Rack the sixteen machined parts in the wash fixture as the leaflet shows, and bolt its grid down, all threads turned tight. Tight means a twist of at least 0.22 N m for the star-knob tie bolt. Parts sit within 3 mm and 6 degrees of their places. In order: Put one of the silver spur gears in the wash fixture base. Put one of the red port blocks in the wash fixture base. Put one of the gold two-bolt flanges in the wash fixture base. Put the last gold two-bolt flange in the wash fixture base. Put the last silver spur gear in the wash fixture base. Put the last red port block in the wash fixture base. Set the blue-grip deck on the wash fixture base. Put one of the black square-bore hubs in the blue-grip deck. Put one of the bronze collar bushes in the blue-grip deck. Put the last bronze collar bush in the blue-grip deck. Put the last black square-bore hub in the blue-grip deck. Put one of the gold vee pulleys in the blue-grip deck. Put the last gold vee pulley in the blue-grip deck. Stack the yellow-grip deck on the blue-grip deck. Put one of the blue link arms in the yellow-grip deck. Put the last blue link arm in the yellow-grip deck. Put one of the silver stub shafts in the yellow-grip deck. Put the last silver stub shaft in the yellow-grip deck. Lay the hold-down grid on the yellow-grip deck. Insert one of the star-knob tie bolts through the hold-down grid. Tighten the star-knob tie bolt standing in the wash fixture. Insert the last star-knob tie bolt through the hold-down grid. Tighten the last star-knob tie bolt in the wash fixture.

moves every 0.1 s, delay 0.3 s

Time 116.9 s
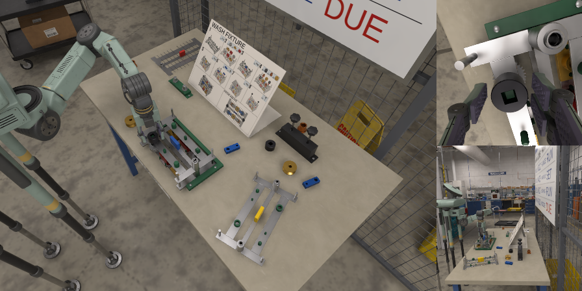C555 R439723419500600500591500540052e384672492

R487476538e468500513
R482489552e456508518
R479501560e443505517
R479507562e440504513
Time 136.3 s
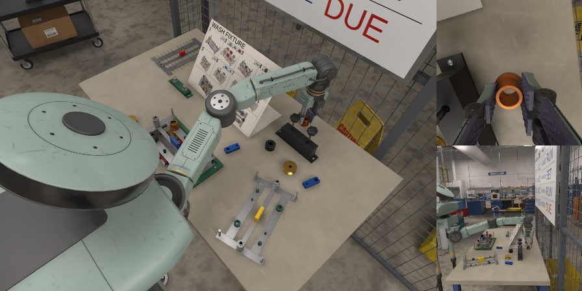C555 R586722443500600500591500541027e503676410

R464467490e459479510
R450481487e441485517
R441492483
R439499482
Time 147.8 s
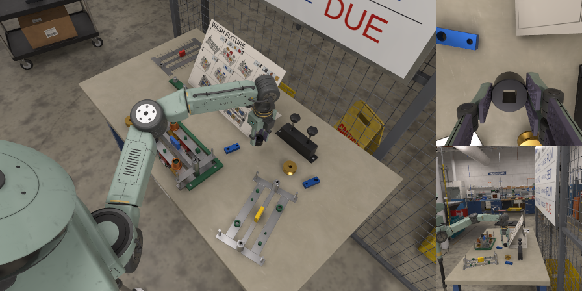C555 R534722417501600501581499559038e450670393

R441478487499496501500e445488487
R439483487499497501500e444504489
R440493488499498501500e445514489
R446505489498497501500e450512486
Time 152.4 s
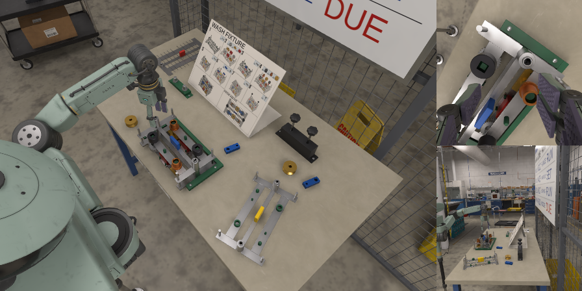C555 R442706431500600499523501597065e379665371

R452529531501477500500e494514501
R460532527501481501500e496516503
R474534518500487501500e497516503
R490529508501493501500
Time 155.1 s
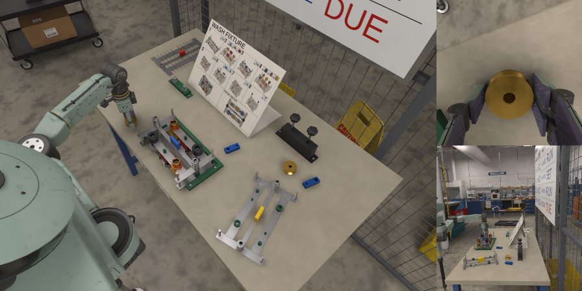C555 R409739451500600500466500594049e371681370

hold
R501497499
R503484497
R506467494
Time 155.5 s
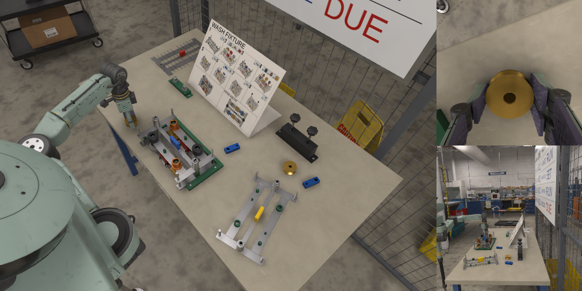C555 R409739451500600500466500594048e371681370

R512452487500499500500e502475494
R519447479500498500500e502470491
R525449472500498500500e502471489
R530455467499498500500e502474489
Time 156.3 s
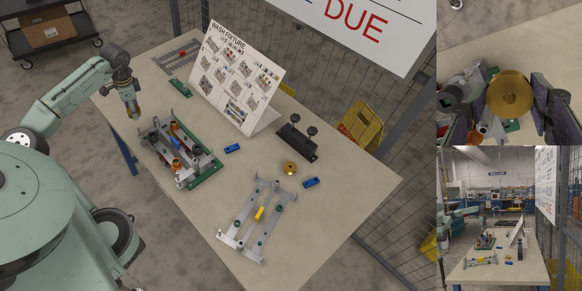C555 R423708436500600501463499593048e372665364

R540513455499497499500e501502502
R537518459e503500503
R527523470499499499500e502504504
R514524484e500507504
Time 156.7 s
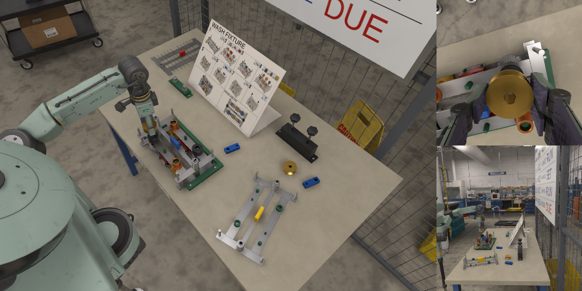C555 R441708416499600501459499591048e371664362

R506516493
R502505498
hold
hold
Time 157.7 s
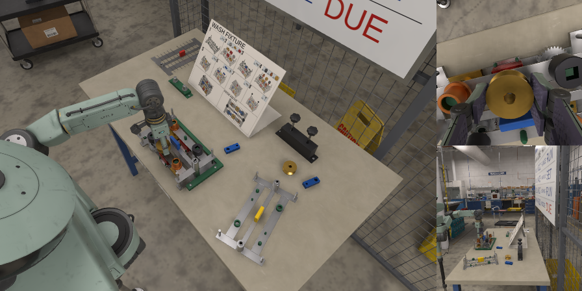C555 R451718405500600500458500591048e371666363

R500505500
R500504500
R500504500
R500505500
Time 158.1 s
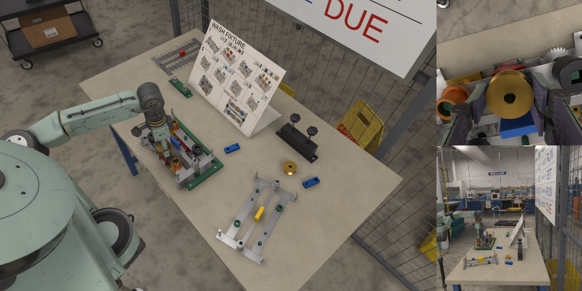C555 R451721405500600500458500591048e371667364

R500505500
R500505500
R500503500
hold
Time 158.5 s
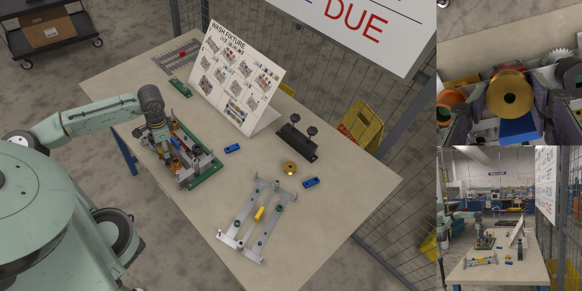C555 R451723405500600500458500591048e370668364

hold
R500501499500500500518
hold
hold
hold
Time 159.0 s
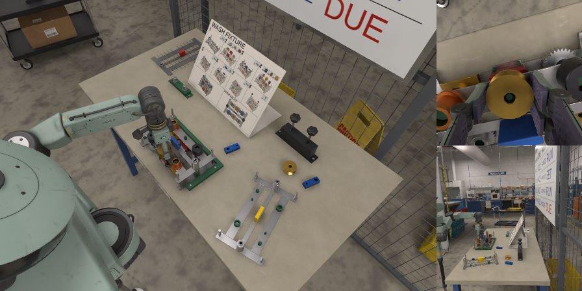C555 R451725405500600500458500591048e370669364

hold
hold
R500496500
R501481500e503489498
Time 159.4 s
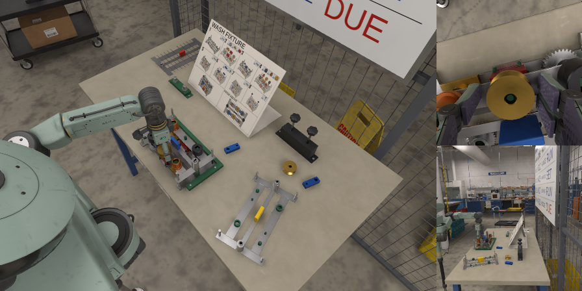C555 R451725405500600500458500591066e370669364

R505466500e508481499
R519463499e517479507
R535470497e527491522
R551486496e538500534
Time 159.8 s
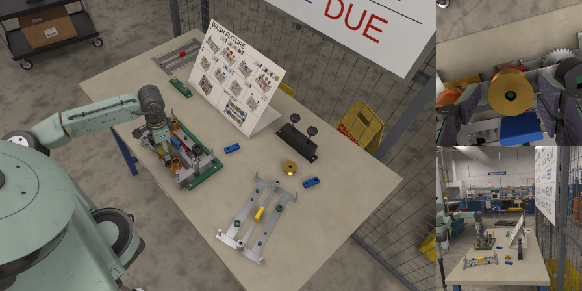C555 R451721405500600500458500591066e371667364

R562500495
R565507494
R567509494e556505534
R565510494e557512531
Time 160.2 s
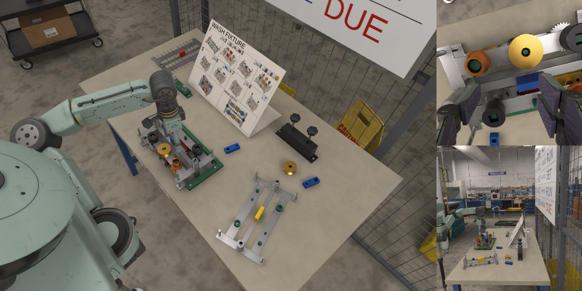C555 R466709403500600500458500591066e382662372

R566511494e559508524
R566511494e561502517
R566510494e561501511
R565510494
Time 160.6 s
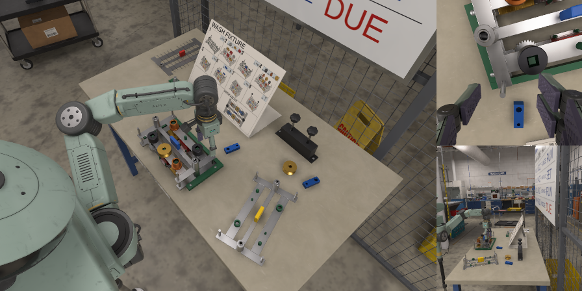C555 R495712401499600500458500591066e407664387

R566510495
R567511495
R565511495e563508492
R565511494e563508486
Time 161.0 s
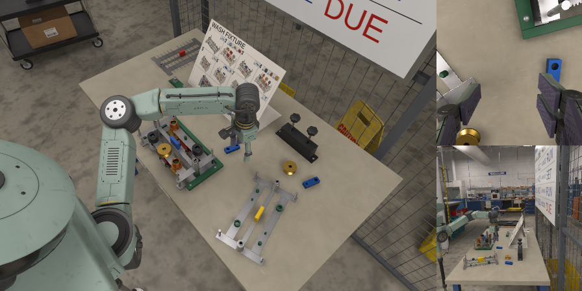C555 R524716398499600499458500591066e434665392

R560513495e559511483
R545518497e543513486
R527519498
R511512500
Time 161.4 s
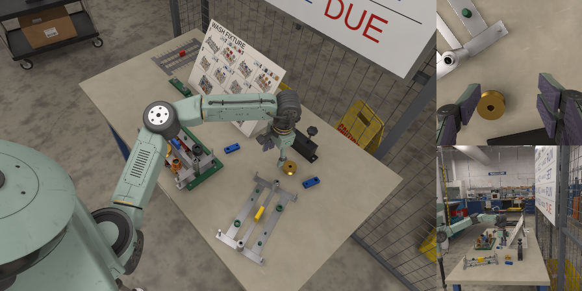C555 R553721396499600499458500591066e463669389

R503505501
hold
hold
R500512501
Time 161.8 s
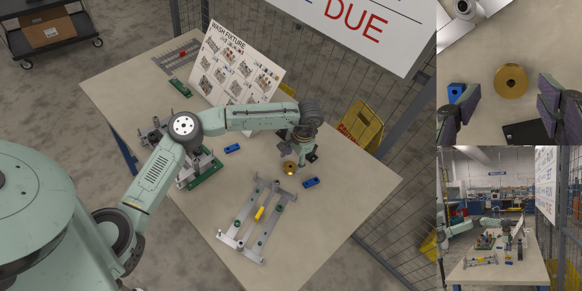C555 R566727394499600500458500591066e477674385

R500524502
R500527501
R500523500
R499513500
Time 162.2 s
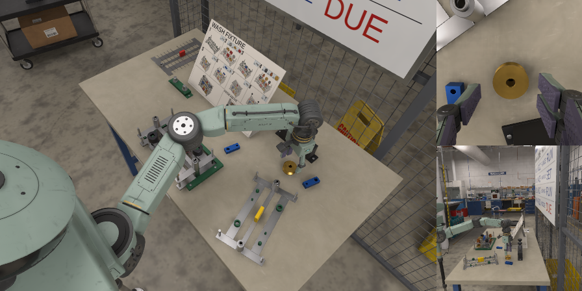C555 R566729395500600500458500591066e477675385

hold
R500500500
hold
R500500500500500500474
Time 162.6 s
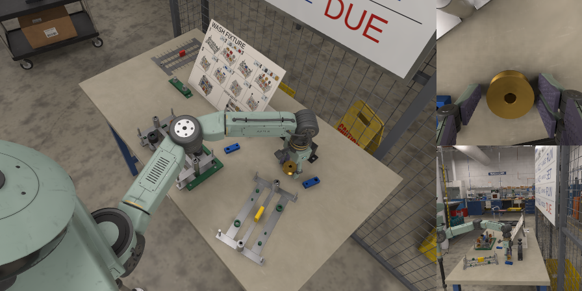C555 R566739395500600500458500591066e476680387

R500500500
hold
hold
hold
hold
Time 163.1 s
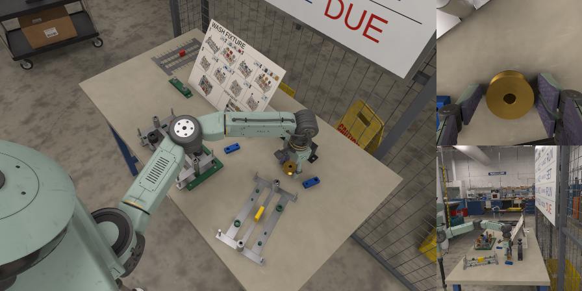C555 R566739395500600500458500591061e476680387

hold
hold
R499499501500500500490e501494499
R493488502e494490501
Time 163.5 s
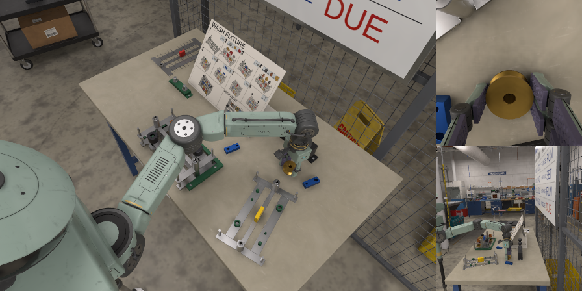C555 R566739395500600500458500591048e476680387

R484475504e484488505
R466471509e466483511
R449474513e451482514
R441480515e443485513
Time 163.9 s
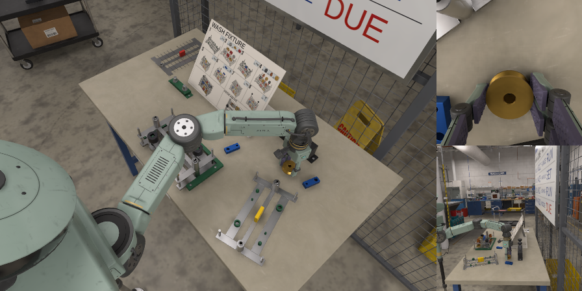C555 R565737395500600500458500591047e475678387

R439482516e443489510
R439482516e444491506
R439483516e444490501
R439483515e445491497
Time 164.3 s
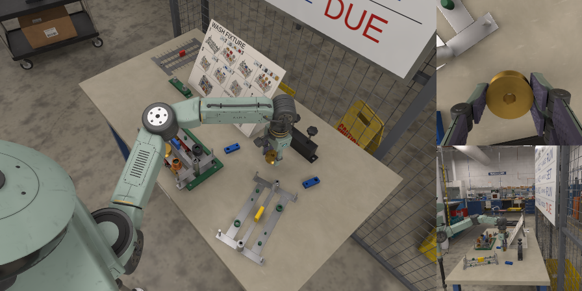C555 R545726400501600501458500591047e455671392

R440483515e447492493
R439483516e448494490
R439483516e450497488
R440484515e453497485
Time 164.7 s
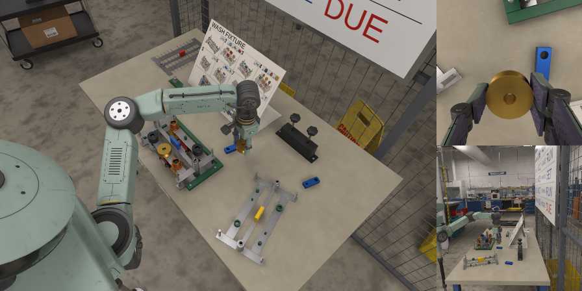C555 R519719407501600501458500591047e429667393

R439487516e453498482
R441494516e458503483
R447503514e463507484
R464515509
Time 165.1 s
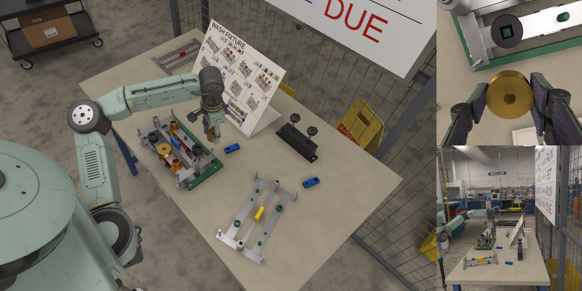C555 R492712414501600500458500591047e406665387

R483523504
R495517502
hold
hold
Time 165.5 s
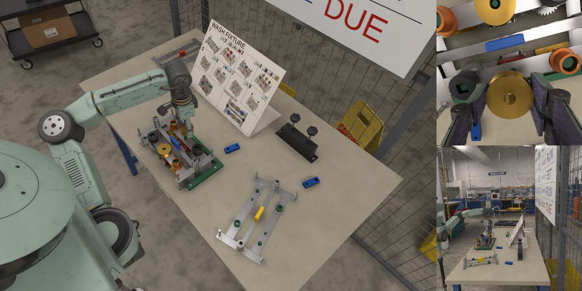C555 R470713419501600500458500591047e390668381

R500499499
hold
R500502500
R500504500
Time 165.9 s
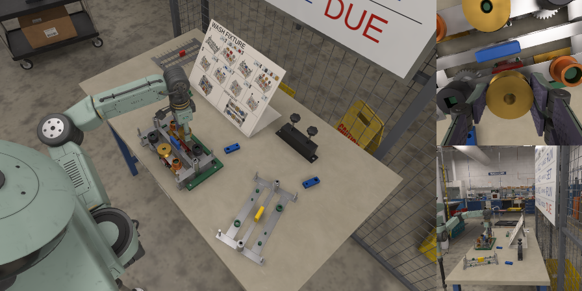C555 R469718420500600500458500591047e389670381

R500505499
R499505500
R499505500
R500504500
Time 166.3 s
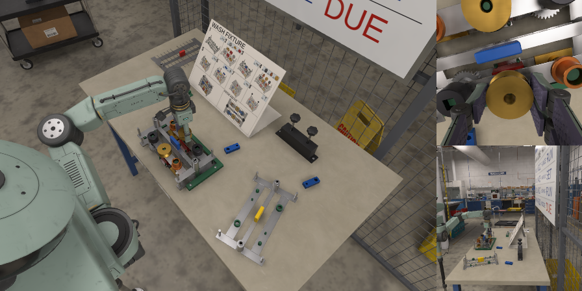C555 R469719420500600500458500591047e388671381

R500504500
R500505500
R500505500
R500505500
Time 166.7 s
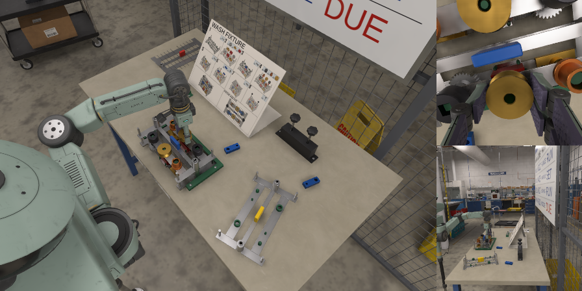C555 R469722420500600500458500591047e388672381

R500505499e499499499
hold
R500500500
hold
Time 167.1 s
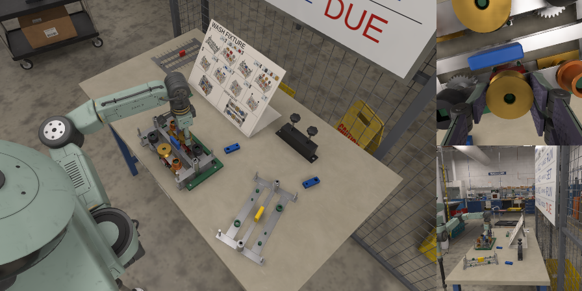C555 R469724420500600500458500591047e388674381

hold
R500501500500500500512
hold
hold
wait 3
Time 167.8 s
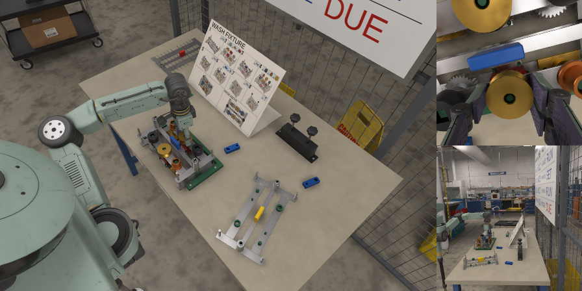C555 R469725420500600500458500591047e388673381

hold
hold
R501494500
R502481498
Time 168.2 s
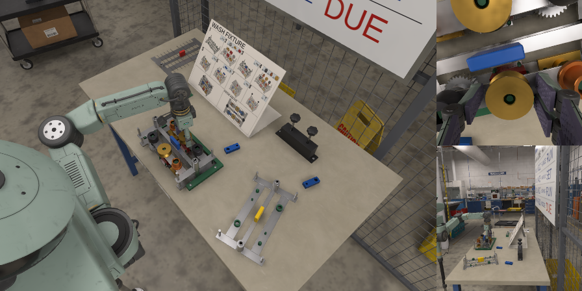C555 R469725420500600500458500591059e387673381

R508471491500499500500
R521471477500496500500e512480500
R533476464500494500500e519476502
R540481457500492500500e524477504
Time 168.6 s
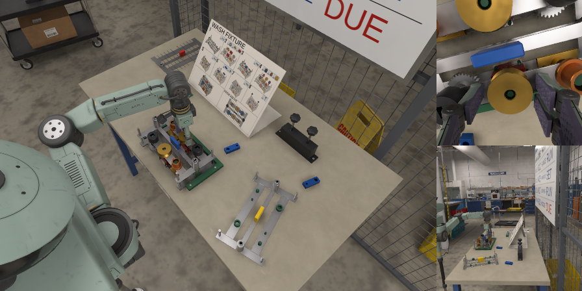C555 R469721419500600500458500591059e388672381

R542485454499490500500
R542487453499489500500e534493512
R542490453499488500500e536496513
R543494453500488500500e541500514
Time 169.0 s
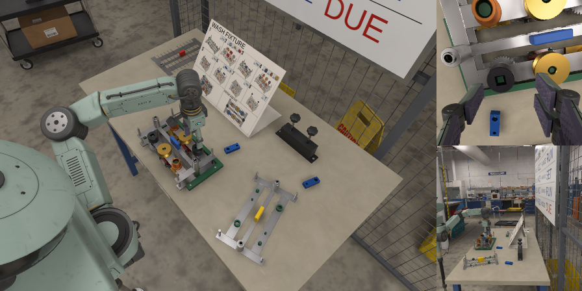C555 R482710406500600501450499587059e396662382

R542498454500488500500e543500512
R544504452499488499500e549505513
R542508454499489499500e549502508
R542511454499489499500e552505506
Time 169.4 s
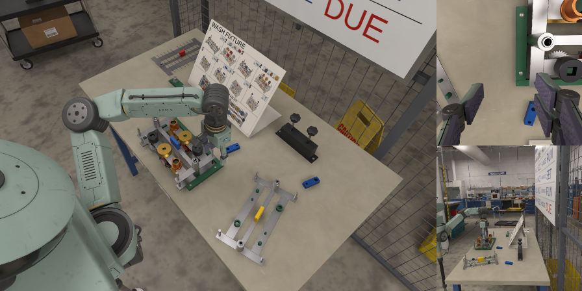C555 R500706385499600501435499576059e412659387

R541513455500489499500e555507503
R540519457500491500500
R533525465499493500500e545515500
R520528478499495499500e528524504
